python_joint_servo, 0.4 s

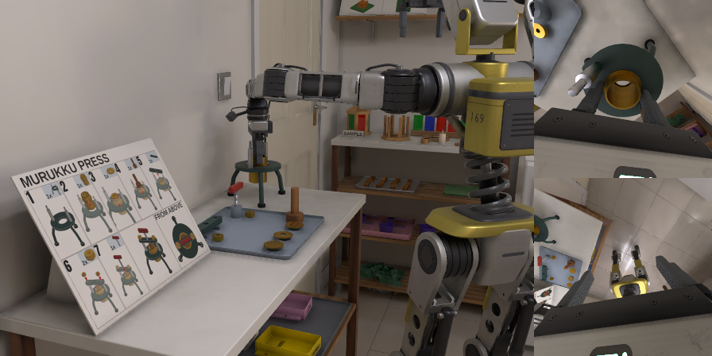R joints 152 5 -125 63 -26 103 -135, 401 -43 504, 0 0 -100, 0 -100 0, 110. L joints 92 50 -102 59 -83 82 -90, 541 419 132, 0 0 -100, 99 -14 0, 63. Torso joints 468. Base. Camera -1138 888 486, 93 -28 -23, -29 -96 0
right.servo_j([2.657, 0.090, -2.177, 1.095, -0.454, 1.798, -2.359])
right.gripper.move(0.110)
left.servo_j([1.613, 0.880, -1.775, 1.030, -1.457, 1.434, -1.574])
left.gripper.move(0.063)
torso.move(0.468)
base.move(0.000, 0.000, 0.000)

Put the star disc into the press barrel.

right.servo_j([2.658, 0.091, -2.177, 1.097, -0.454, 1.797, -2.359])
left.servo_j([1.625, 0.881, -1.773, 1.032, -1.458, 1.448, -1.572])
left.gripper.move(0.068)
